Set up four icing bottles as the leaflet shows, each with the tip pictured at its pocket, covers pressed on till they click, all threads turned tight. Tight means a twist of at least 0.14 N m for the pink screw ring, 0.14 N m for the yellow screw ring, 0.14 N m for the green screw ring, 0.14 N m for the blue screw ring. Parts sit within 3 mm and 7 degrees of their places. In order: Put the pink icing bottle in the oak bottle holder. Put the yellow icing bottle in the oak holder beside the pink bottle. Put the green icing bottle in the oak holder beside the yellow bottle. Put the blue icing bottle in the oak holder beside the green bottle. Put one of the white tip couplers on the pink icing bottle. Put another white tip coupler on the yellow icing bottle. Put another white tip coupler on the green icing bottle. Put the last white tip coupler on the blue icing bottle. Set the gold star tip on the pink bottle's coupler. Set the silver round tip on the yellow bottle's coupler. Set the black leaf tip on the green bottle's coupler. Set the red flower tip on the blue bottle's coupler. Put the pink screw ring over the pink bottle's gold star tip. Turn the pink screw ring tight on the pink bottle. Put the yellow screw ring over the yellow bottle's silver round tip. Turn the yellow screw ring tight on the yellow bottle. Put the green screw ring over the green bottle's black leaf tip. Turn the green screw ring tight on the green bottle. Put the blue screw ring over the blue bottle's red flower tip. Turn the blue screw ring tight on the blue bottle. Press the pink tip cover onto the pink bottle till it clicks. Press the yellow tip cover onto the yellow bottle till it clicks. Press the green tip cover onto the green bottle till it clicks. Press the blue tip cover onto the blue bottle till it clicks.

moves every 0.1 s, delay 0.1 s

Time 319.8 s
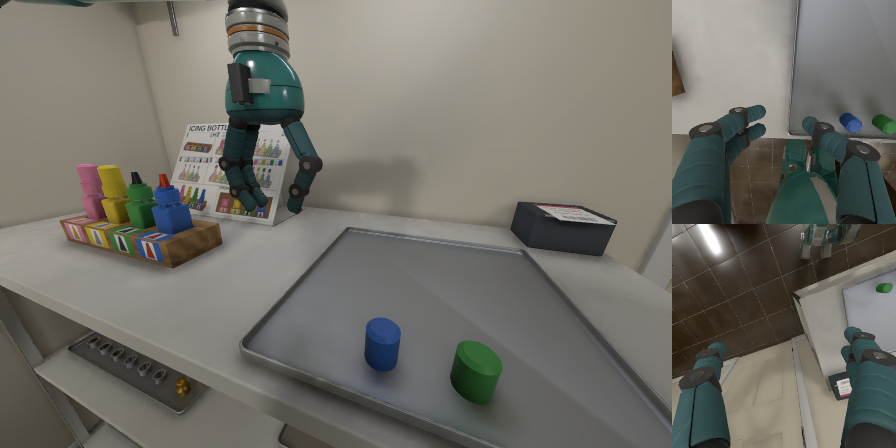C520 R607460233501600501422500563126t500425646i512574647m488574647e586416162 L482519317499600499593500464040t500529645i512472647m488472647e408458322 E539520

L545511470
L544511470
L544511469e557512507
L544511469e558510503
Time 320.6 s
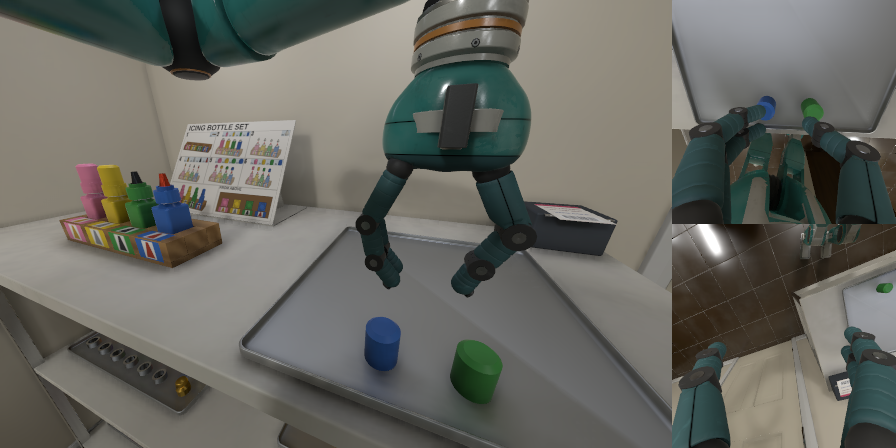C520 R607460233501600501422500563126t500425646i512574647m488574647e586416162 L521529291500600500593500464040t500529645i512472647m488472647e457471330 E539520

L517509488
L509506494
L504503497
L501502499
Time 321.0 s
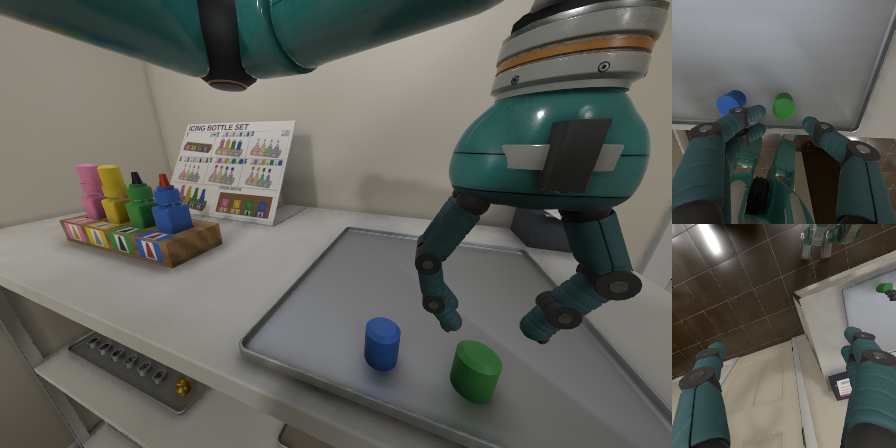C520 R607460233501600501422500563126t500425646i512574647m488574647e586416162 L529533284500600500593500464040t500529645i512472647m488472647e467474327 E539520

hold
hold
hold
L500512501
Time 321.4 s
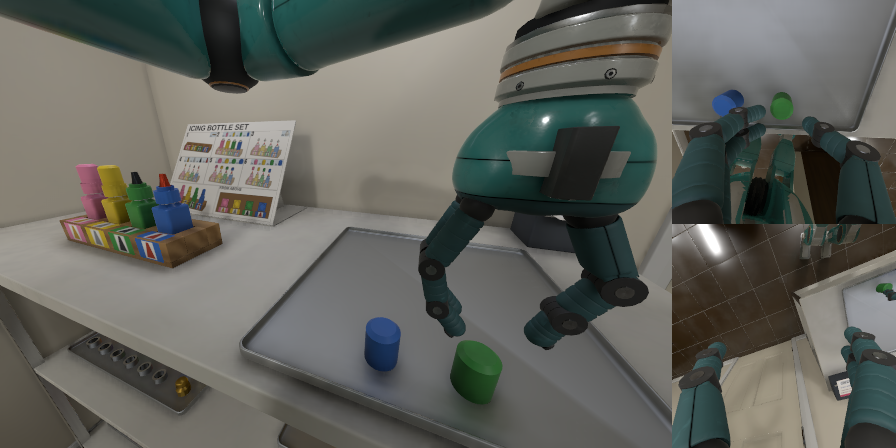C520 R607460233501600501422500563126t500425646i512574647m488574647e586416162 L530533284500600500593500464040t500529645i512472647m488472647e468475327 E539520

L500524501
L499527501
L500523500t500496500i500505500m500504500
L500514500m500505500
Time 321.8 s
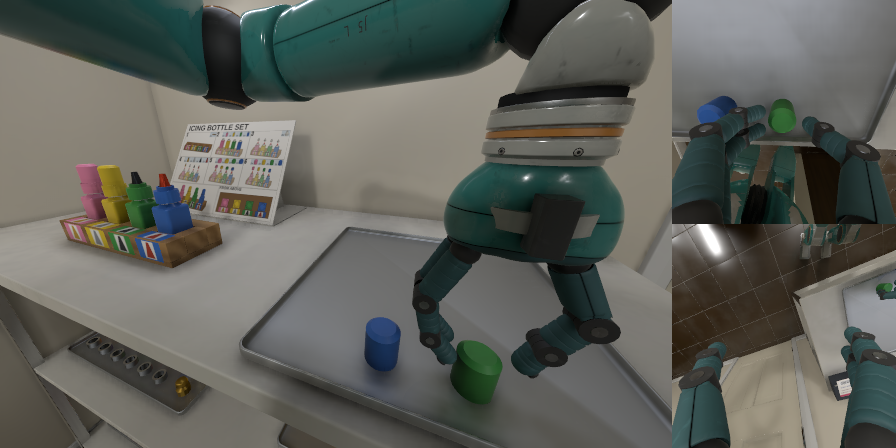C520 R607460233501600501422500563126t500425646i512574647m488574647e586416162 L529542284500600499593500464040t500529645i512472647m488472647e467479326 E539520

Lt500496500i500505500m500505500
Lt500496500i500505500m500505500
Lt500496500i500505500m500505500
Lt500496500i500505500m500505500
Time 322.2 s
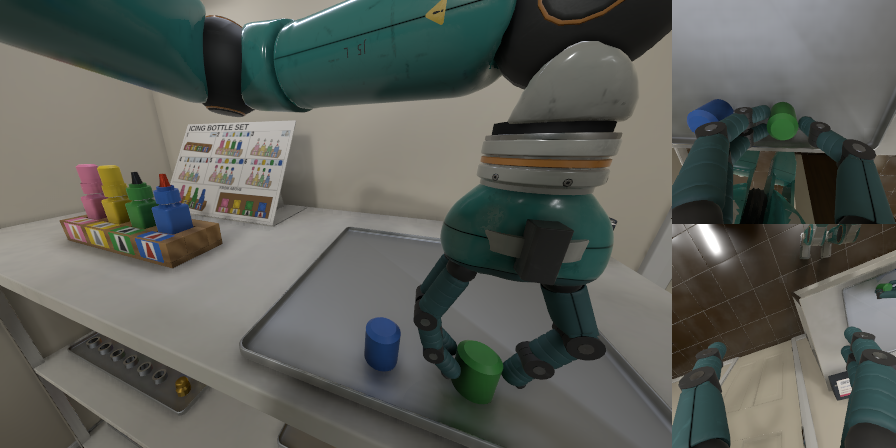C520 R607460233501600501422500563126t500425646i512574647m488574647e586416162 L529545284500600500593500464029t500524645i512478647m488477647e467481326 E539520

Lt500501500i500502500m500505500
Lt500489496i500509497m500508497
Lt500477490i500517493m500516493
L500499500t500468484i500523490m500522490
L500489500t500470485
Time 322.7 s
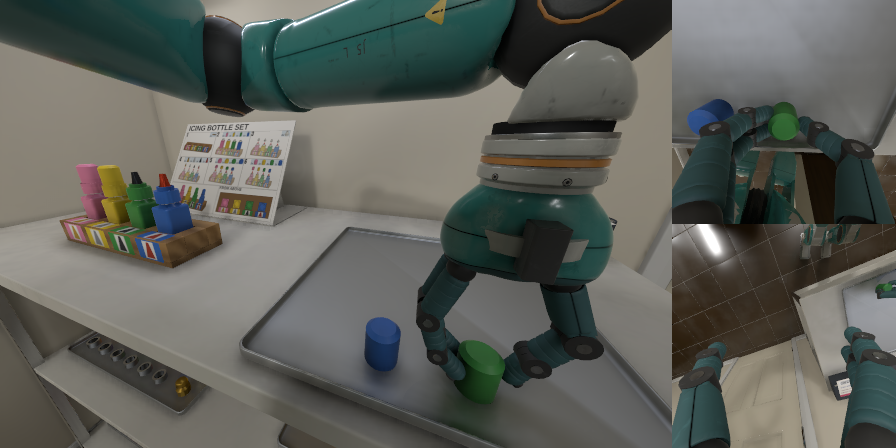C520 R607460233501600501422500563126t500425646i512574647m488574647e586416162 L529545284500600500593500464024t500522645i512481646m488481646e467481326 E539520

L498477501t500471486i500523490m500523491
L492467505
L484462511500498500500
L474466519500497501500
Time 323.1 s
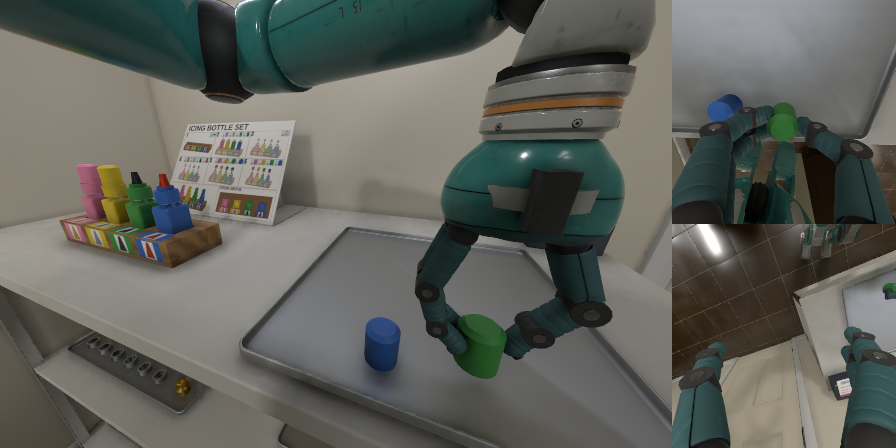C520 R607460233501600501422500563126t500425646i512574647m488574647e586416162 L528536285500600500593499464023t500521644i512481646m488480646e465476327 E539520

L465474524500496501500
L460482528500496500500
L459486529500495500500
L459489529500495501500e445484499
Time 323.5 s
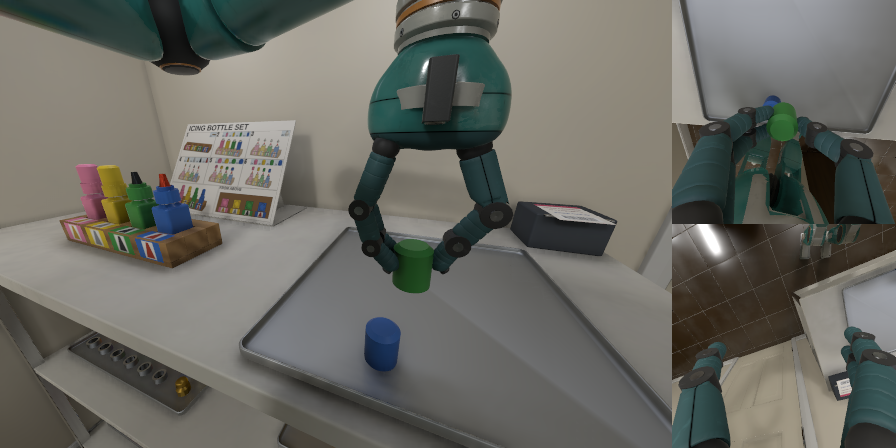C520 R607460233501600501422500563126t500425646i512574647m488574647e586416162 L514524295501600500595499469022t500521644i512481646m488480646e448468331 E539520

L458490530500495501500
L458490529500496501500
L457490528500496500500
L457490528500495500500
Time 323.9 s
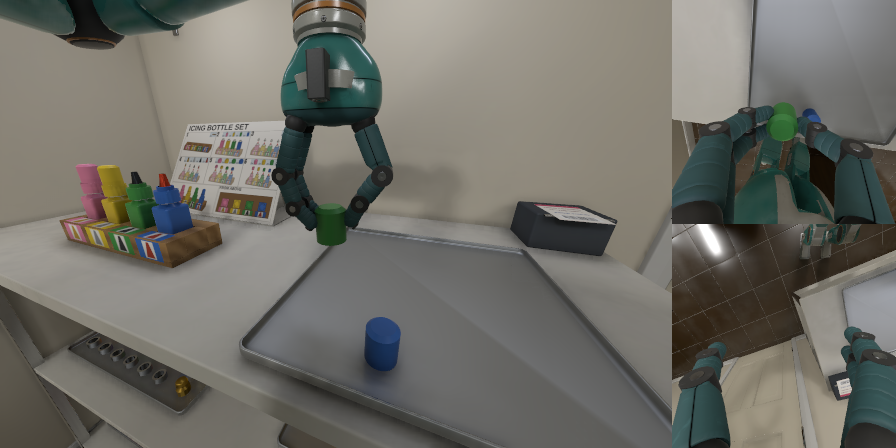C520 R607460233501600501422500563126t500425646i512574647m488574647e586416162 L496519308500600500597500476022t500521644i512481646m488480646e423462328 E539520

L456490528500495501500
L456490527500495501500
L456490526500495500500
L456490525500495500500
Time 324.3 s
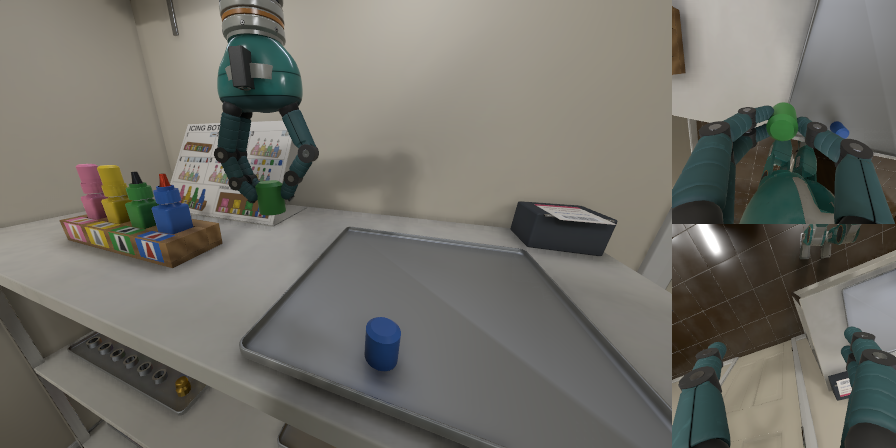C520 R607460233501600501422500563126t500425646i512574647m488574647e586416162 L476515320500600499599500484022t500521644i512481646m488480646e402455318 E539520

L455490525500495501500
L455491525501495501500
L455491524501496500500
L454490523500496500500
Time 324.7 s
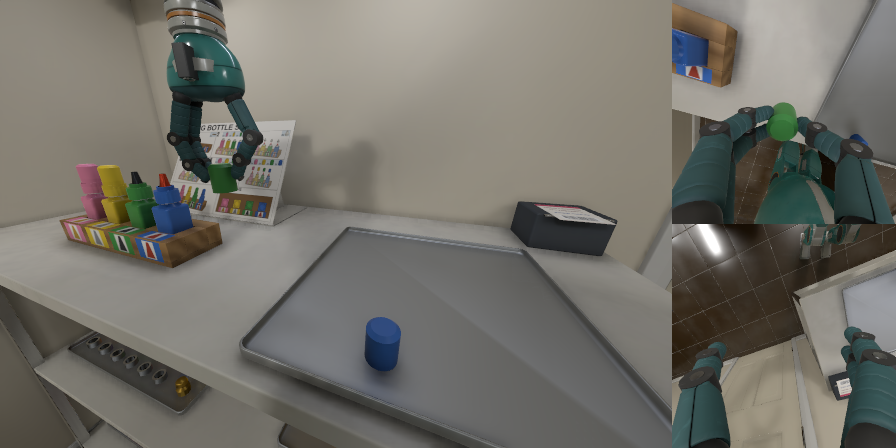C520 R607460233501600501422500563126t500425646i512574647m488574647e586416162 L457510332500600500600500491022t500521644i512481646m488480646e387447304 E539520

L454490523500495500500
L454490523500495501500e488492479
L455490524500495501500e490496483
L455490524500495500500
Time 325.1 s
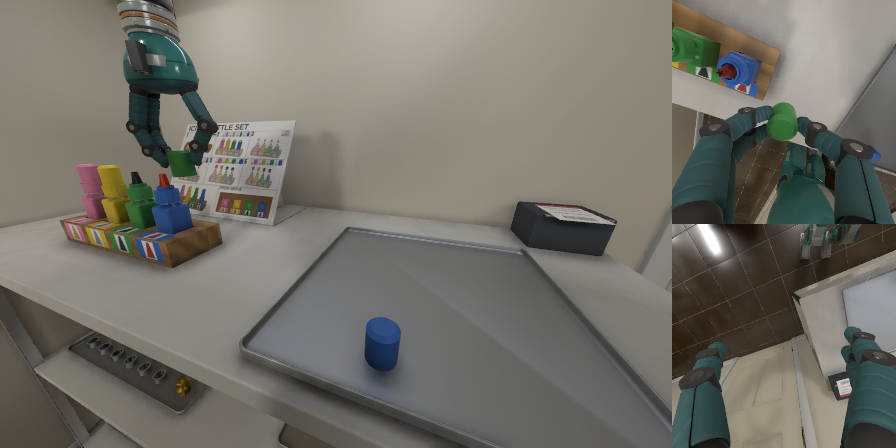C520 R607460233501600501422500563126t500425646i512574647m488574647e586416162 L436506342500600500600500498022t500521644i512481646m488480646e380441293 E539520

L454491523500495500500
L454492523501495501500
L455495523501495501500t500472487m500524490
L461499520500496500500
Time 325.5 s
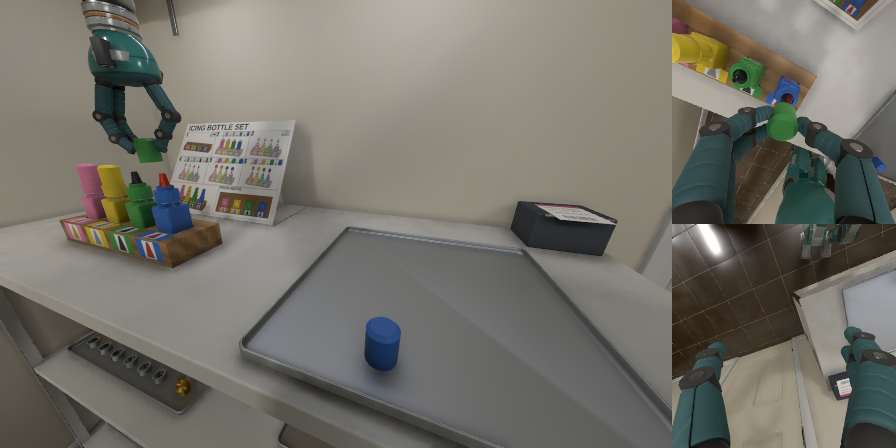C520 R607460233501600501422500563126t500425646i512574647m488574647e586416162 L416502352500600500600500506022t500521644i512481646m488480646e378439288 E539520

L470503516500497500500
L481506510
L491506505
L497505502
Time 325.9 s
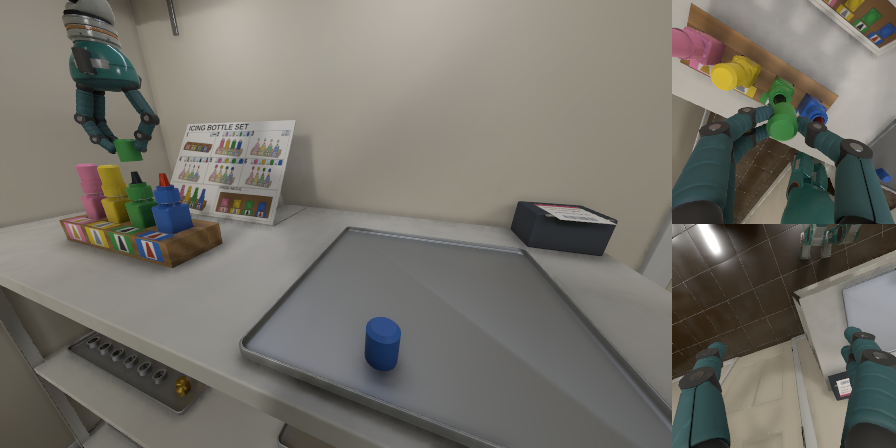C520 R607460233501600501422500563126t500425646i512574647m488574647e586416162 L403503359500600499599500510022t500521644i512481646m488480646e378439288 E539520

L499503501
L500502500
hold
hold
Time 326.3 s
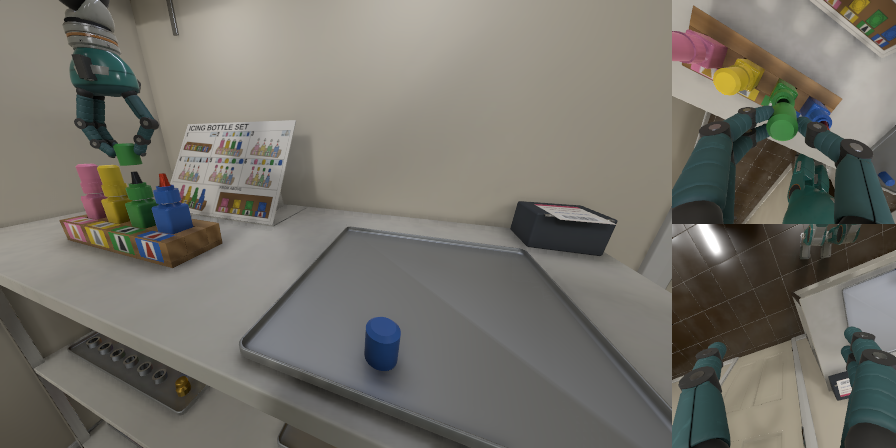C520 R607460233501600501422500563126t500425646i512574647m488574647e586416162 L402504359500600500599500510022t500521644i512481646m488480646e378439288 E539520

hold
hold
L500505500499500501500
L500511501498500502500
L501515501
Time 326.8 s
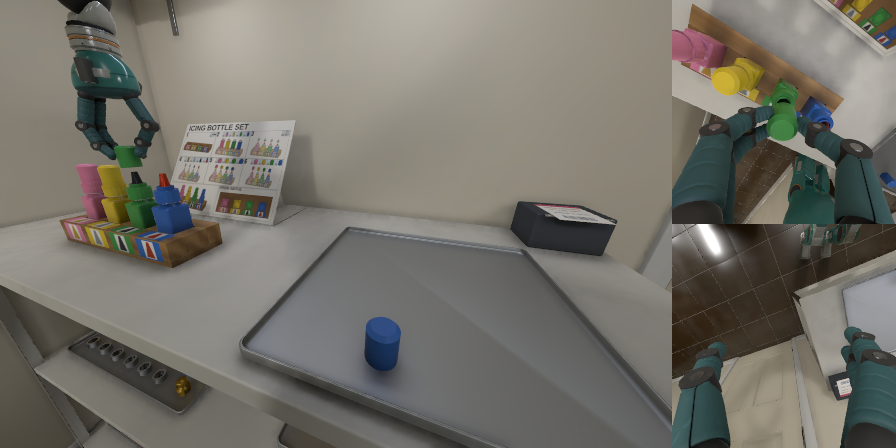C520 R607460233501600501422500563126t500425646i512574647m488574647e586416162 L402506359499600499599501510022t500521644i512481646m488480646e379439289 E539520

L501515500500501501500
L500512500500504501500
L500509500500507500500
L500506500500512500500
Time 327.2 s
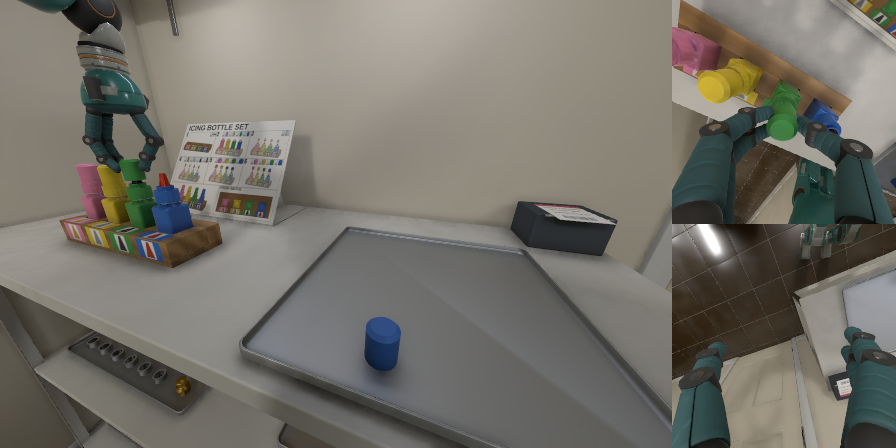C520 R607460233501600501422500563126t500425646i512574647m488574647e586416162 L402512359497600498600503506022t500521644i512481646m488480646e379440291 E539520

L500505500500516500500
L500505500500518500500
L500504500501519500500
L500504500501518500500
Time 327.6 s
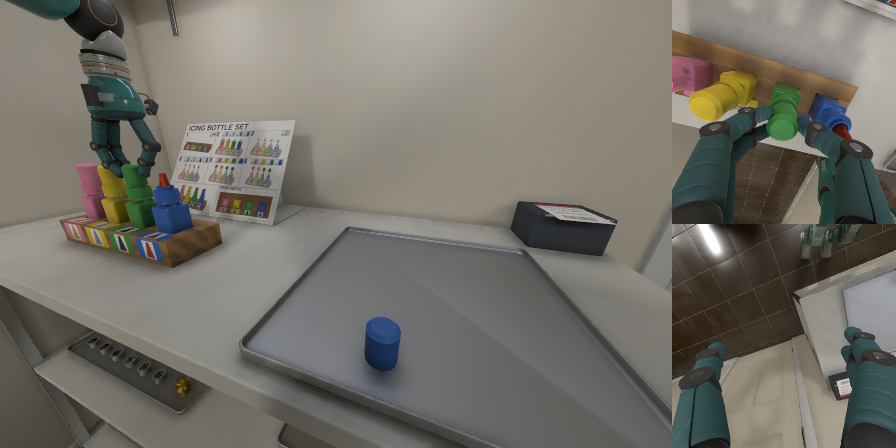C520 R607460233501600501422500563126t500425646i512574647m488574647e586416162 L402514359497600499598503482022t500521644i512481646m488480646e379440291 E539520

L500504499500515500500
L500503499500509500500
L500503500
hold
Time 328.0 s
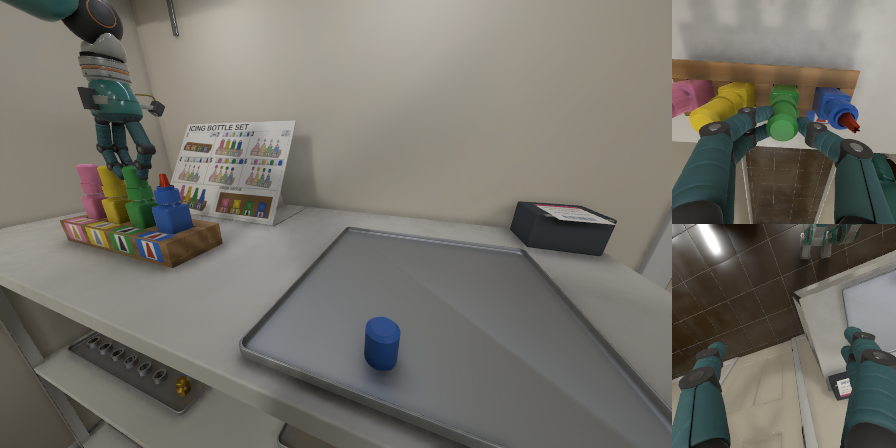C520 R607460233501600501422500563126t500425646i512574647m488574647e586416162 L402515359497600500593503464022t500521644i512481646m488480646e379440290 E539520

hold
L500505500
L500508500
L500510500
L500512500
L500512500
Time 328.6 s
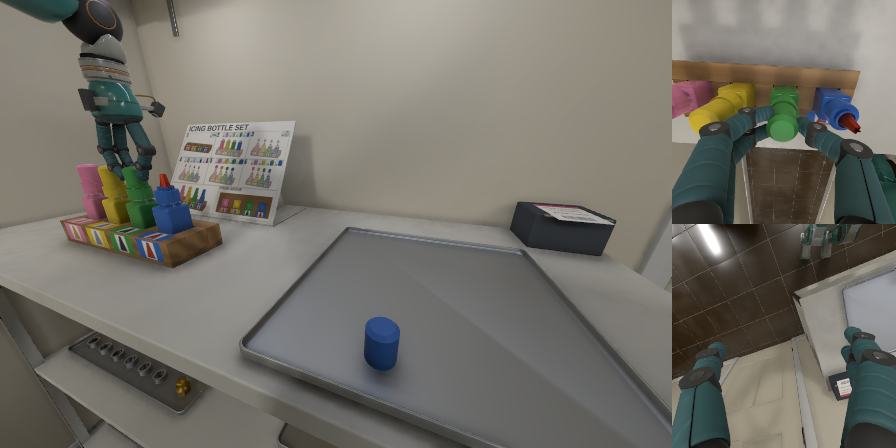C520 R607460233501600501422500563126t500425646i512574647m488574647e586416163 L402515360497600501593503464022t500521644i512482646m488481646e379440291 E539520

L500510500
L500505500
L500500500e498504500
L500497500
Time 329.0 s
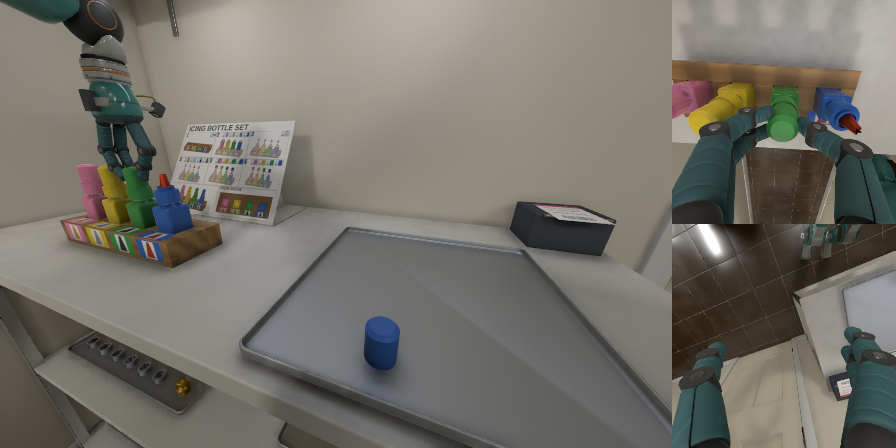C520 R607460233500600501422500563126t500425646i512574647m488574647e586416163 L402515360497600500593503464022t500521644i512482646m488481646e379440291 E539520

L500495500
L500494499
hold
hold
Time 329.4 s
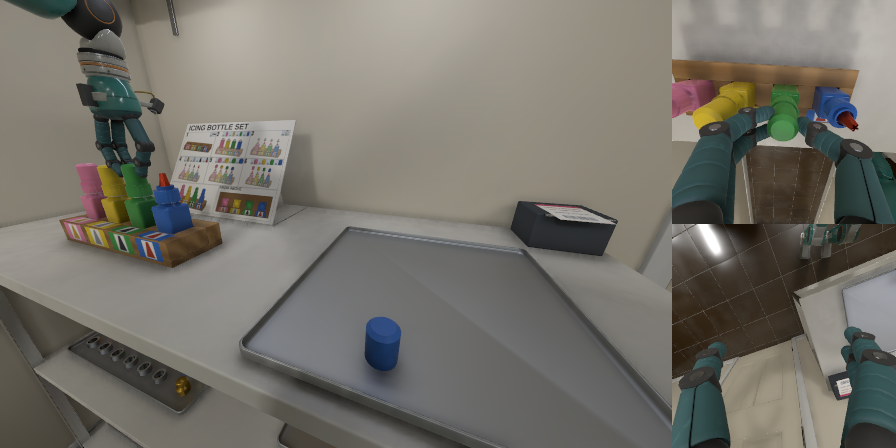C520 R607460233501600501422500563126t500425646i512574647m488574647e586416162 L402513359497600500593503464022t500521644i512482646m488481646e379441290 E539520

hold
hold
L500502500
L500503500
L500503500
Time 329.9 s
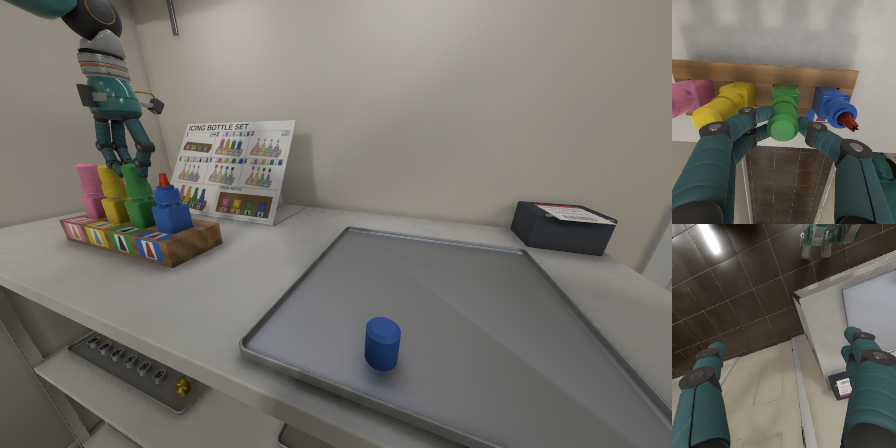C520 R607460233501600501422500563126t500425646i512574647m488574647e586416162 L402514359497600500593503464022t500521644i512482646m488481646e378441290 E539520

L500502500t500478491i500517494m500518494
Lt500492497i500506498m500506498
Lt500501500i500499500m500499500
Lt500502500i500498500m500498500
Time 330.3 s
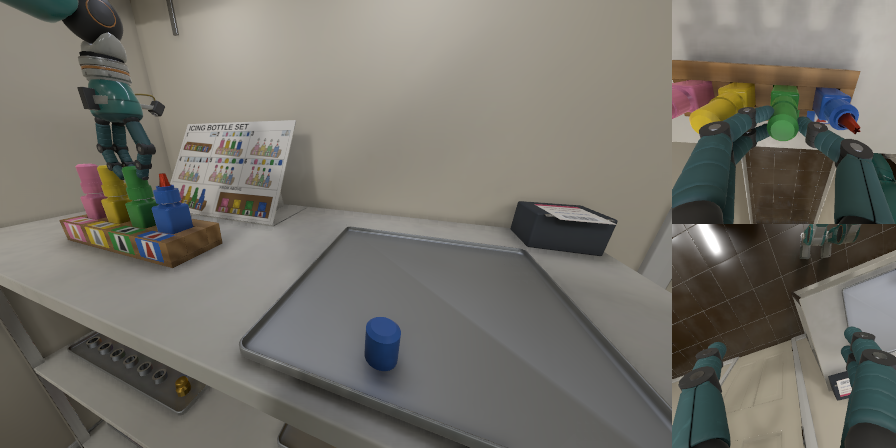C520 R607460233501600501422500563126t500425646i512574647m488574647e586416162 L402515359497600500593503464024t500522644i512481646m488480646e379441290 E539520

L500501500t500503500i500497500m500497500
Lt500503500i500496500m500496500
Lt500506500i500493500m500494500
Lt500505501
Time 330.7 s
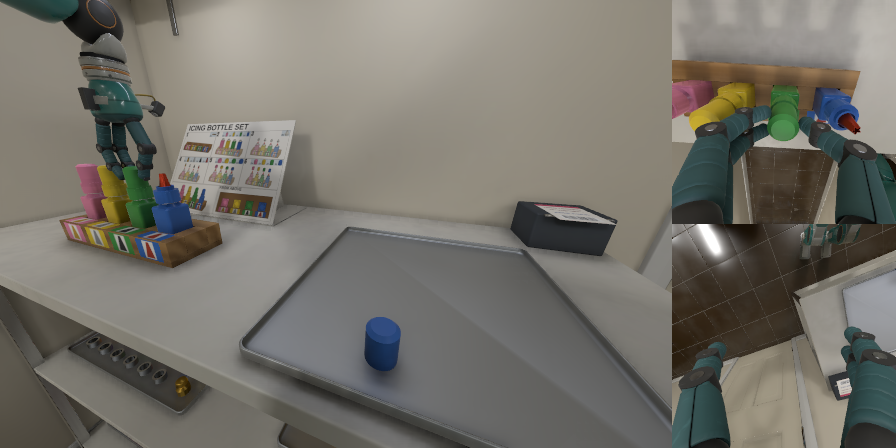C520 R607460233501600501422500563126t500425646i512574647m488574647e586416162 L402515359497600500593503464031t500525645i512477646m488476646e379441290 E539520

L500498500t500503501
L500488499499500499500
L503478498499500497500
L514475493
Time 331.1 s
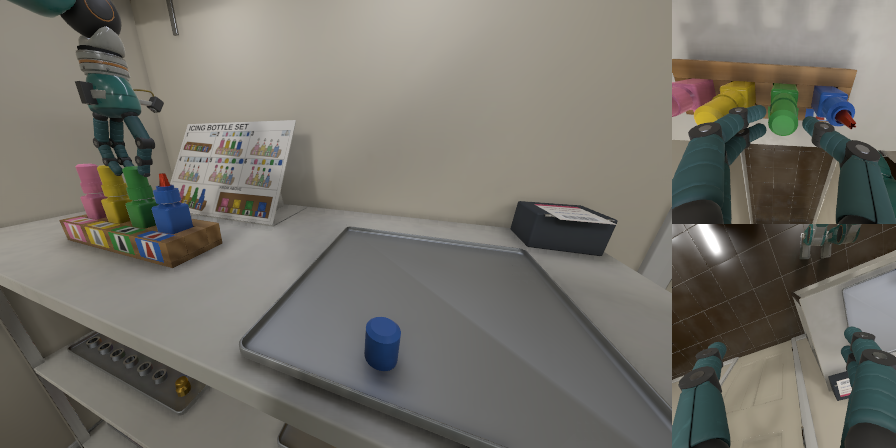C520 R607460233501600501422500563126t500425646i512574647m488574647e586416162 L402511359498600499593501465040t500529646i512472646m488472646e379441290 E539520

L527479486
L539489480
L545499477
L547507476
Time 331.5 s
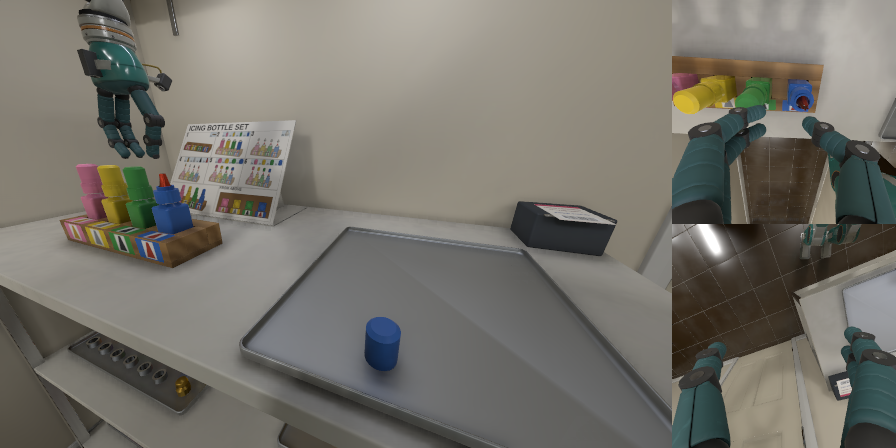C520 R607460233501600501422500563126t500425646i512574647m488574647e586416162 L415504353499600499593500464040t500529646i512472646m488472646e378439288 E539520

L547511476
L547513476
L547513477
L546512477
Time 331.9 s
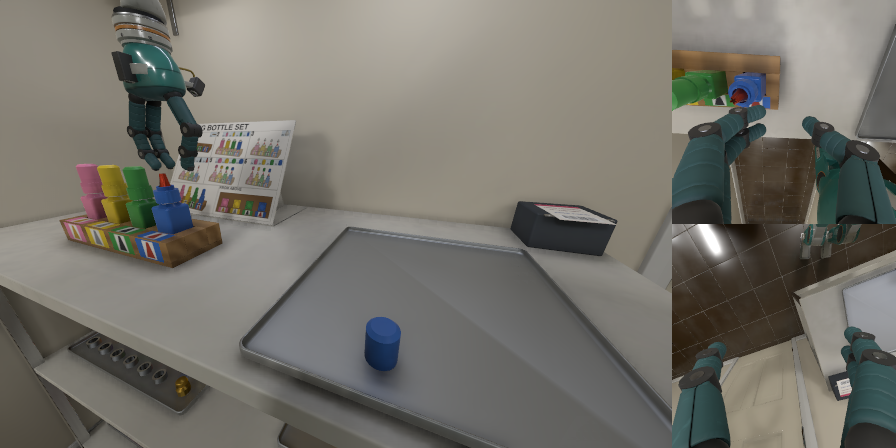C520 R607460233501600501422500563126t500425646i512574647m488574647e586416162 L436509342499600499593500464040t500529646i512472646m488472646e380441292 E539520

L546512477
L546513476500500500500
L546513476
L546512476
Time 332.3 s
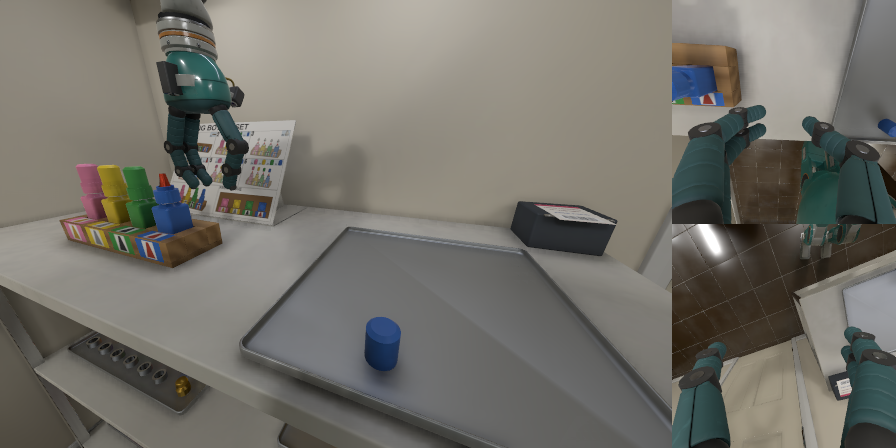C520 R607460233501600501422500563126t500425646i512574647m488574647e586416162 L456514332499600499593500464040t500529646i512472646m488472646e386446303 E539520

L546512475e531518533
L545513474e535516530
L544513473
L543513471
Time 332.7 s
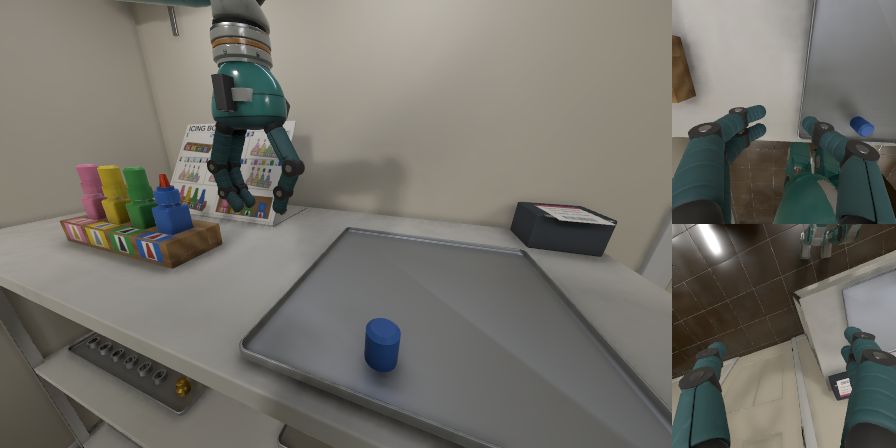C520 R607460233501600501422500563126t500425646i512574647m488574647e586416162 L476520321499600500593500464040t500529646i512472646m488472646e400455317 E539520

L542513470
L536511472
L529509476
L521506482
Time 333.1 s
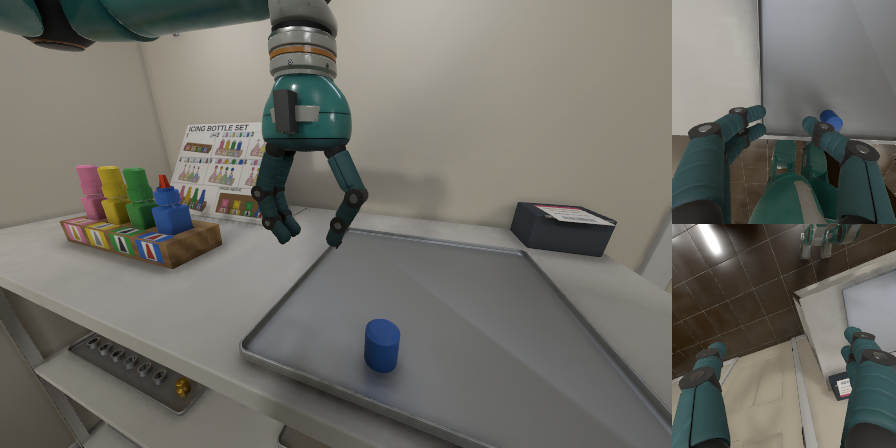C520 R607461233501600501422500563126t500425646i512574647m488574647e585416162 L493526308499600499593500464040t500529646i512472646m488472646e419464327 E539520

L515505486
L519507482
L525510476e537509506
L526512475e539509504
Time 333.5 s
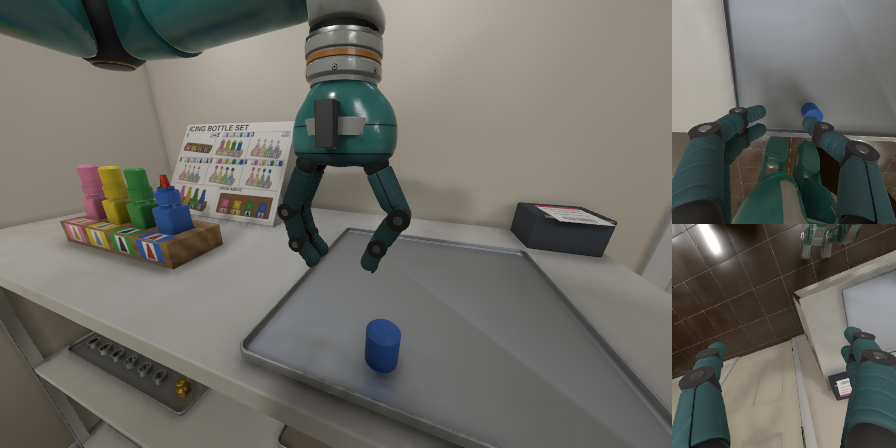C520 R606461233501600501422500563126t500425646i512574647m488574647e586416162 L502529300500600499593500464040t500529646i512472646m488472646e432468330 E539520

L522512479
L515508486501500499500
L507507492
L503505497
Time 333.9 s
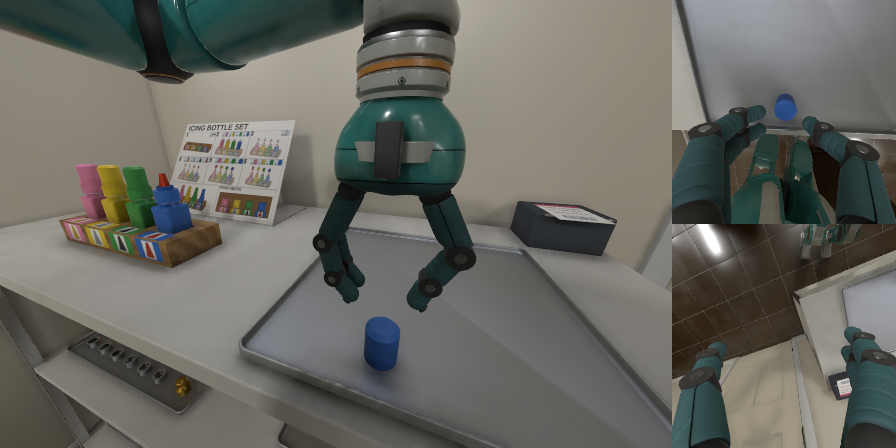C520 R607460233501600501422500563126t500425646i512574647m488574647e586416162 L510532292500600500593500464040t500529646i512472646m488472646e446471331 E539520

hold
L500501500
L500501500
hold
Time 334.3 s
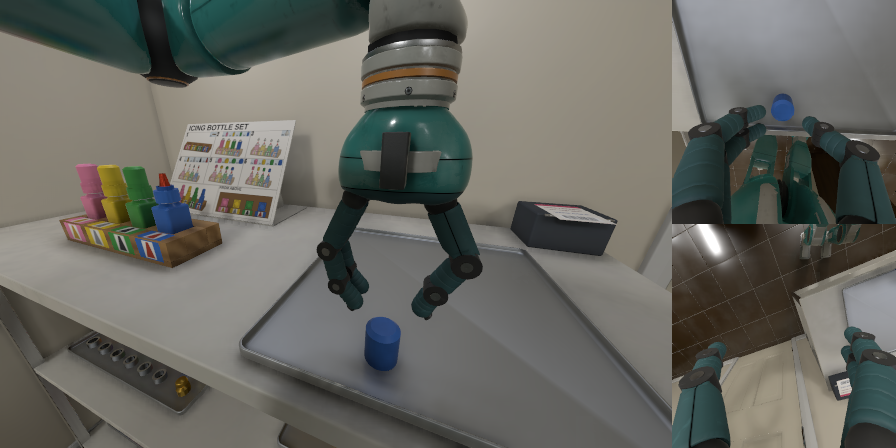C520 R607460233501600501422500563126t500425646i512574647m488574647e586416162 L511533292500600500593500464040t500529646i512472646m488472646e447472331 E539520

hold
hold
L500511500
L500522500
L500525500500501500500
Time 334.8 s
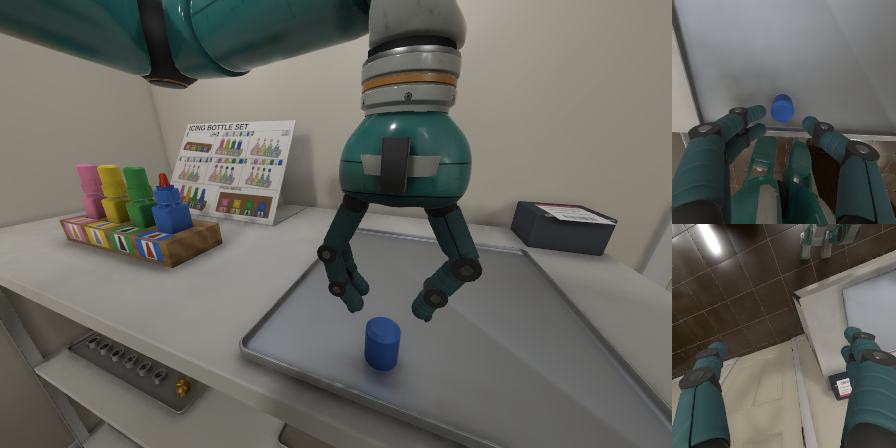C520 R607460233501600501422500563126t500425646i512574647m488574647e586416162 L511535292500600500593500464040t500529646i512472646m488472646e447474331 E539520

L500522499t500496500i500504500m500504500
L500513499t500495500m500505500
L500504500t500495500i500504500
Lt500495500i500504500m500505500
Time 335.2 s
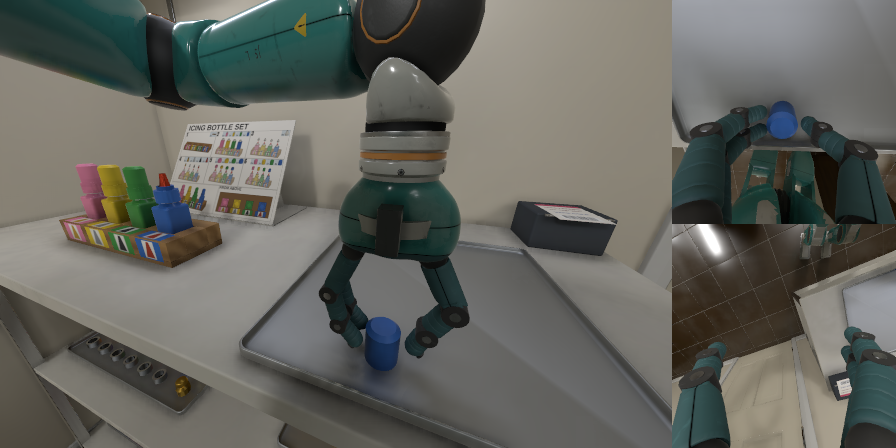C520 R607460233501600501422500563126t500425646i512574647m488574647e586416162 L511544291500600500593500463035t500527646i512475646m488475646e447479331 E539520

Lt500495500i500504500m500505500
Lt500495500i500504500
Lt500500499i500504500m500499500
Lt500493498i500504499m500505499
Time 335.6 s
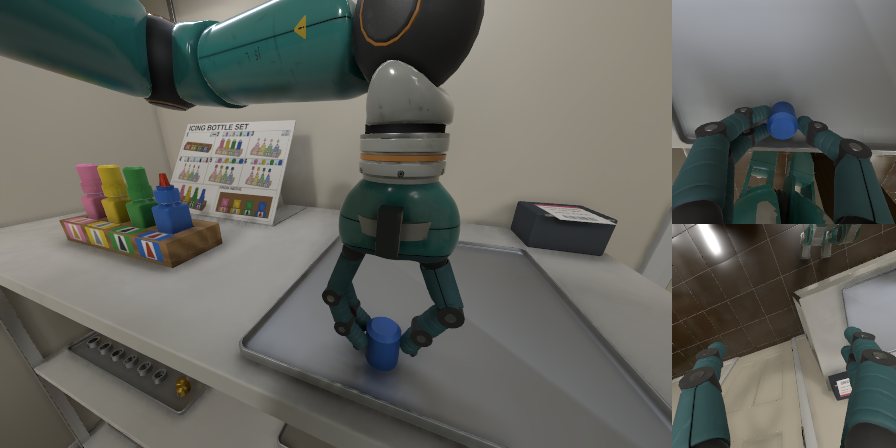C520 R607460233501600501422500563126t500425646i512574647m488574647e586416162 L511544291500600500593500463027t500522646i512478646m488479647e447479331 E539520

Lt500481492i500513495m500514495
L500499501t500476490i500516494m500518493
L497490503
L493479506500499500500i500517494m500517494
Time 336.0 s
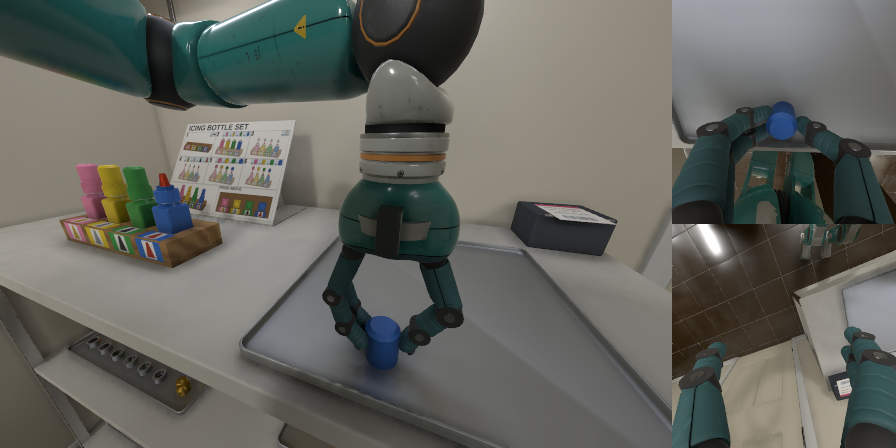C520 R607460233501600501422500563126t500425646i512574647m488574647e586416162 L511544291500600500593500463024t500520645i512479646m488480646e447479331 E539520

L484473516500497500500m500517494
L475473525500495500500t500478491i500518494m500518494
L474478526500495500500t500477490
L477485522499496500500i500519493m500519493
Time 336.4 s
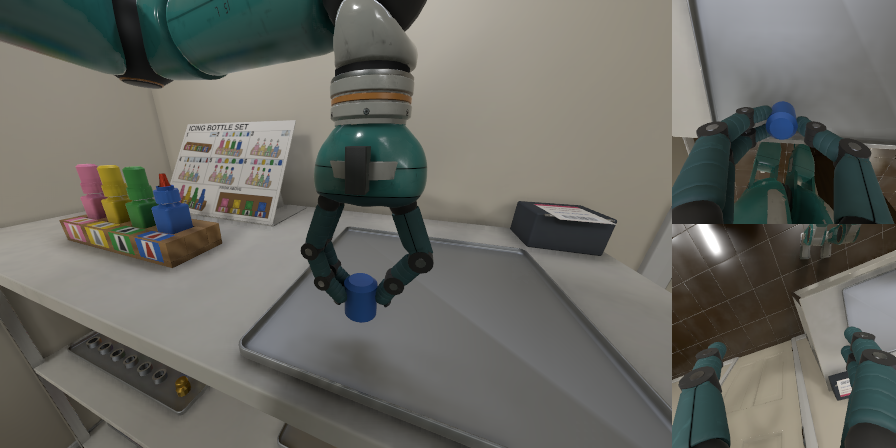C520 R607460233501600501422500563126t500425646i512574647m488574647e586416162 L504534298500600500595500467023t500520645i512479646m488480646e437471331 E539520

L482491517499497501500t500475488i500520492m500520492
L484493515500497501500i500521492m500521492
L478491520500496500500t500474488
L469487526500495500500m500522492e460480486
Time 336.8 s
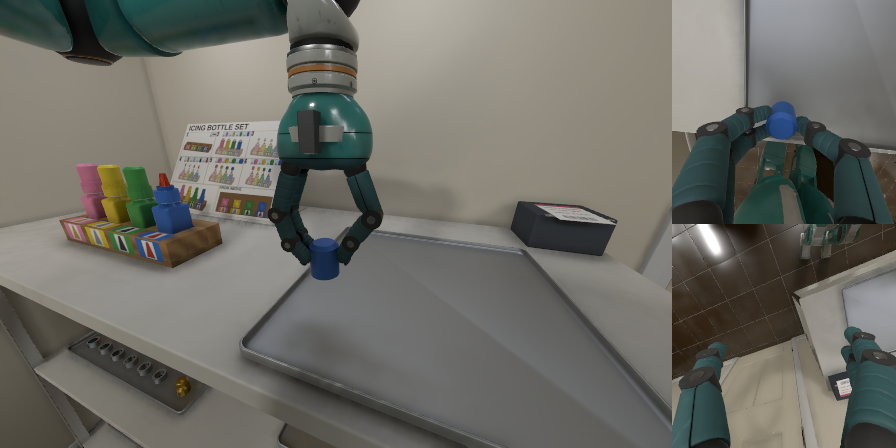C520 R607460233501600501422500563126t500425646i512574647m488574647e586416162 L495529306500600500596500473023t500520645i512479646m488480646e424466329 E539520

L462485529500494500500t500473487i500522491m500522491
L458484530500494500500
L457484529500494501500t500472487i500523491m500523491
L457483528501493501500t500472486m500523490
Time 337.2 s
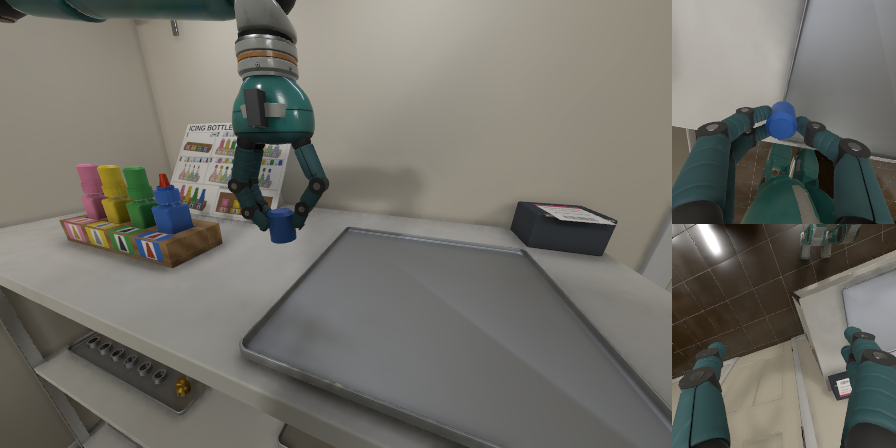C520 R607460233501600501422500563126t500425646i512574647m488574647e586416162 L480523319500600499598499481023t500520645i512479646m488480646e405458321 E539520

L456484526500493500500t500471485i500524490m500524490
L455483526500494500500
L454483525500494501500
L455484525500493501500
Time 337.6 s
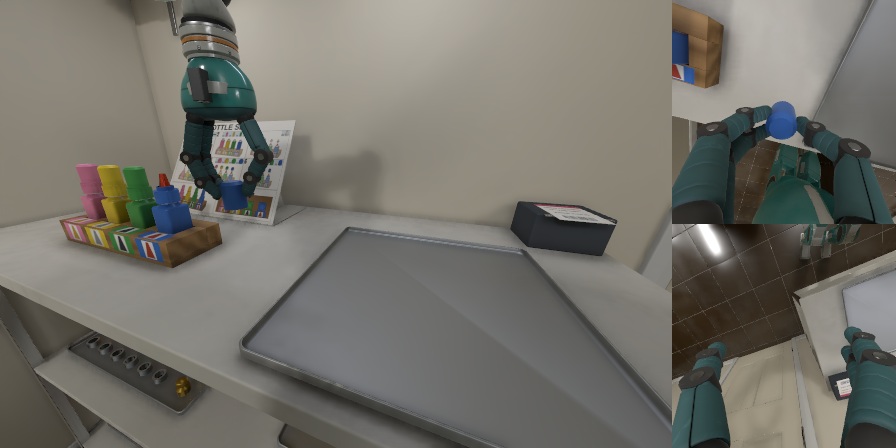C520 R607460233501600501422500563126t500425646i512574647m488574647e586416162 L460515331500600500600500491022t500519644i512479646m488480646e389449307 E539520

L455484525500493500500
L454484525500493500500
L454485524501493500500
L456486524501494501500e491496485
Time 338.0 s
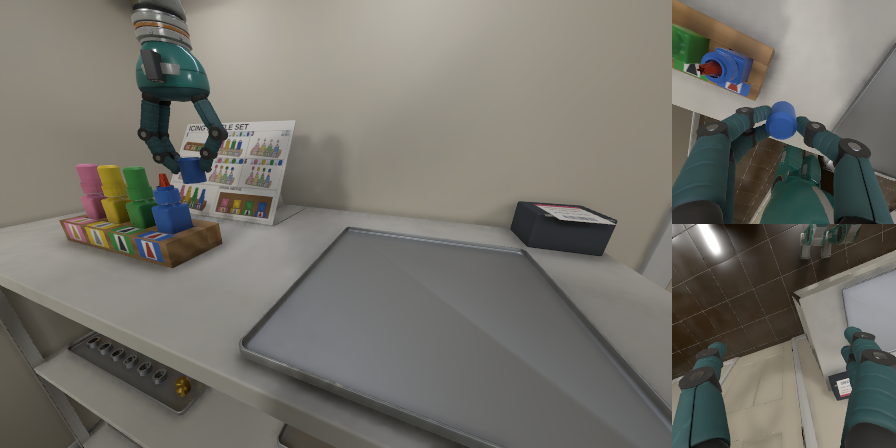C520 R607460233501600501422500563126t500425646i512574647m488574647e586416162 L440508342500600499600500501022t500519644i512479646m488480646e382442295 E539520

L462489521500495501500
L470493517500496500500
L480498510500497500500
L490501505
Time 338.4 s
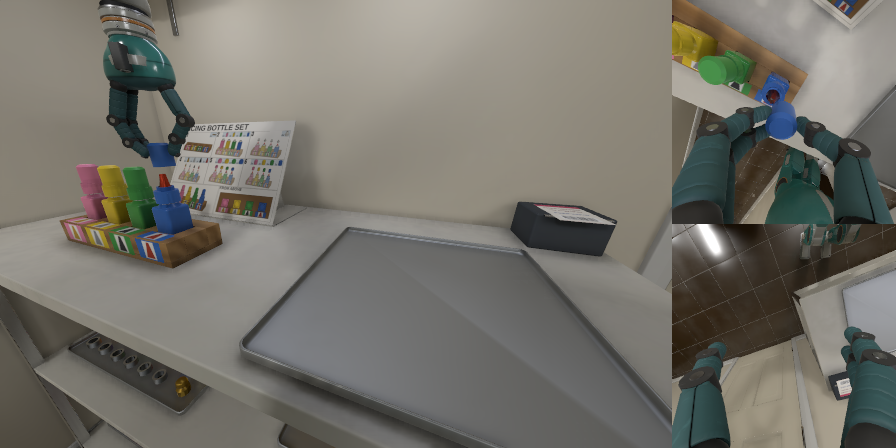C520 R607460233501600501422500563126t500425646i512574647m488574647e586416162 L423504351500600500600500509022t500519644i512479646m488480646e379441290 E539520

L496502503
hold
L500501500
L500501500
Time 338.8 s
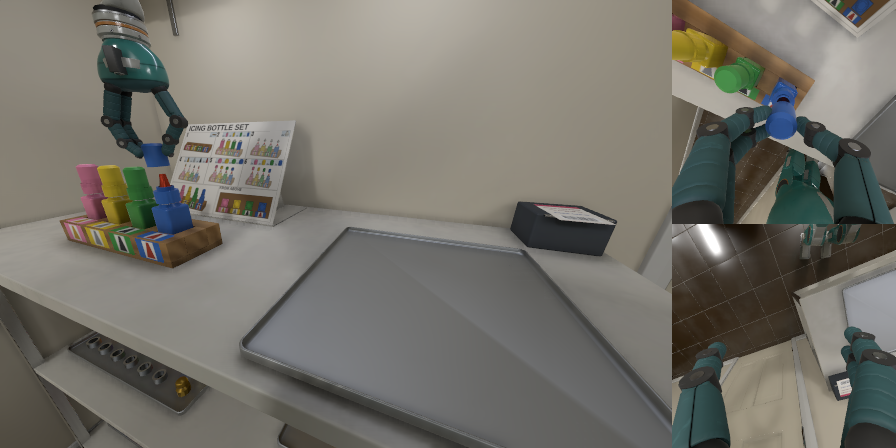C520 R607460233501600501422500563126t500425646i512574647m488574647e586416162 L420504352500600500599500510022t500519644i512479646m488480646e379440290 E539520

hold
hold
Lt500472486
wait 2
L501505500499500501500
L502511501499500503500
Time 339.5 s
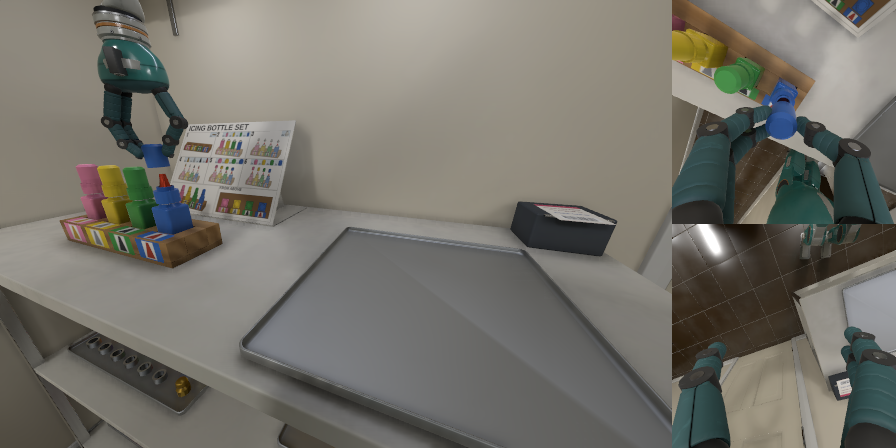C520 R607460233501600501422500563126t500425646i512574647m488574647e586416162 L420504352500600500599500510022t500519644i512479646m488480646e379440290 E539520

L502515501
L501515500500501501500
L500512500500504500500
L500509500500507500500
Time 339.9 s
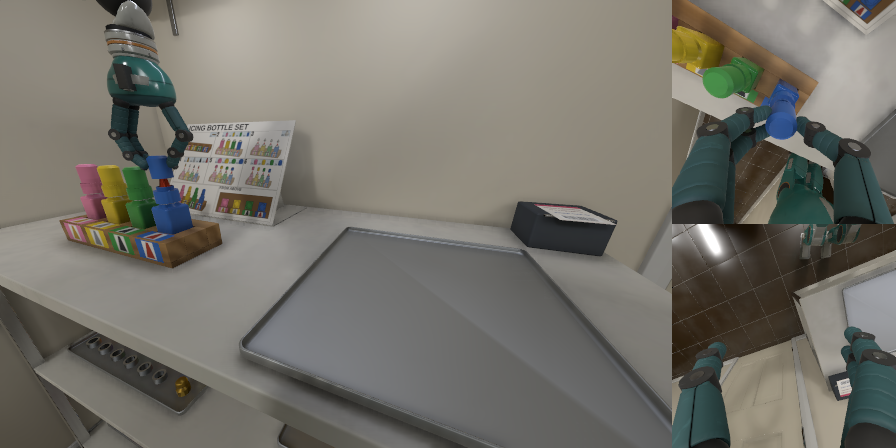C520 R607460233501600501422500563126t500425646i512574647m488574647e586416162 L421510352497600499599503510022t500519644i512479646m488480646e380441292 E539520

L500507500500512500500
L500505499500516500500
L500504499500518500500
L499504500500519500500
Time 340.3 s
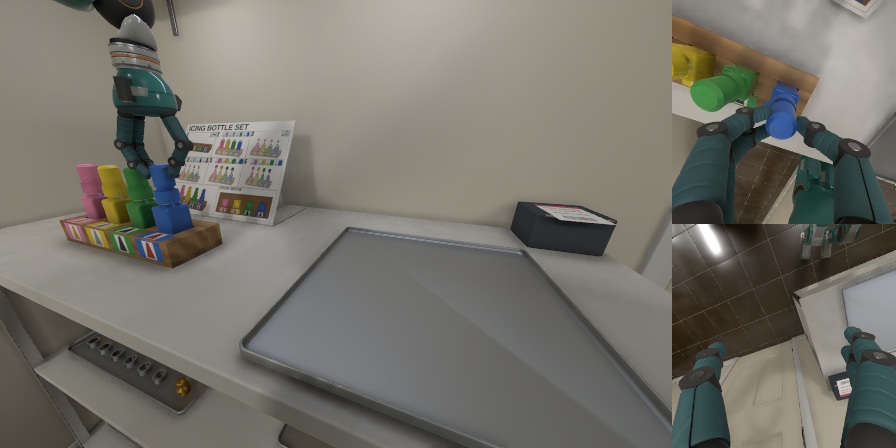C520 R607460233501600501422500563126t500425646i512574647m488574647e586416162 L421513352497600499600503493022t500519644i512479646m488480646e380441292 E539520

L499504500500518500500
L500504500500515500500
L500503500501509500500
hold
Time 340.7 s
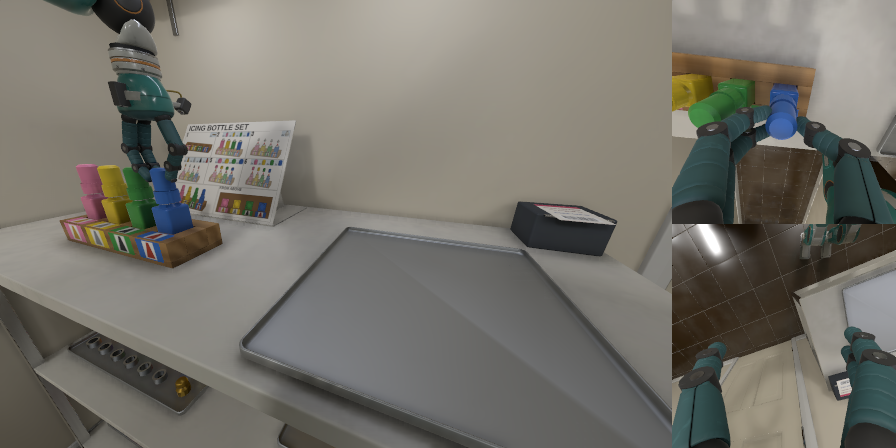C520 R607460233501600501422500563126t500425646i512574647m488574647e586416162 L421514352497600500594503467022t500519644i512479646m488480646e380441292 E539520

hold
L500505500
L500507500
L500510500
